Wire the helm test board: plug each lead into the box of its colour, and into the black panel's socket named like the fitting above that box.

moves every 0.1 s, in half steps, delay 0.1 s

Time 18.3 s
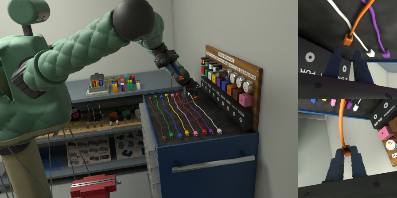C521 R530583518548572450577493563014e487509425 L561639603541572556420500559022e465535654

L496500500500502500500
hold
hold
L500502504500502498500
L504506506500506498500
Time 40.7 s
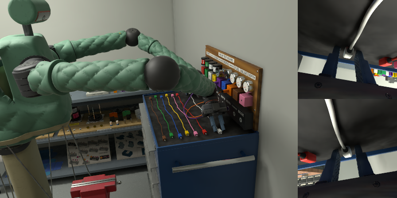C521 R571646497509572431599500512028e504552437 L556646626493572569400500490028e467548655

hold
hold
R496496500
hold
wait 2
R498482502 L496484502e509502480
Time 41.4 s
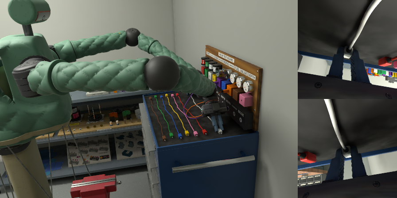C521 R571646497509572431599500512014e504552437 L556646626493572569400500490014e467548655

R496466504500498500500 L496470500500502500500e507492482
R490448507500490500500 L490450493500510500500e500484496
R479438511500480500500 L483442489500520500500e494476508
R467430518500470500500 L471438488500530500500e485462519
R454430528500464500500 L458440492500536500500e476452529
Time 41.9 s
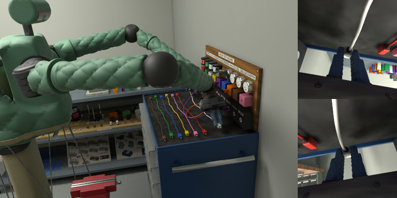C521 R569635499515572432597500522014e501545433 L554636624500572569400500500014e463537659

R442430539500462500500 L446438497500538500500e466446542
R435430547500462500500 L439438509500538500500e459448550
R435428557500462500500 L439438521500536500500e451452559
R438430565498464500500 L442440531498536502500e445458563
R448434575498466500500 L452442540498534502500e440462565
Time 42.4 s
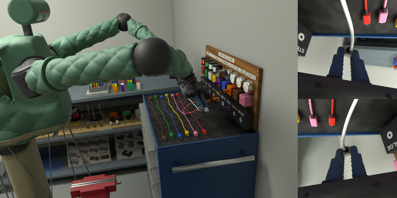C521 R553618510538572442584500554014e497533429 L540620625524572565406500534014e449520676

R455438586500466500500 L461444548500534500500e436468565
R465442596500466502500 L471450553500534500500e434476565
R471450601500466502500 L477458555500534500500e433484565
R478460609500464500500 L485466555500534500500e435492563
R486470613502462500500 L491474556500536500500e434520571
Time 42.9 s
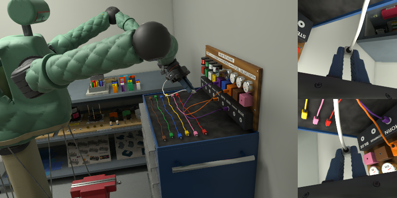C521 R544603534554572456563501578014e500524440 L532608638543572554421500562014e430512694

R496480616500462500500 L503482552500536500500e440544573
R506488616500464500500 L513494549500536500500e451548562
R522498615500462498500 L532504536500538498500e470536538
R534506610502460500500 L545518520500538498500e489534521
R545510604502460500500 L558526499500540500500e512536505
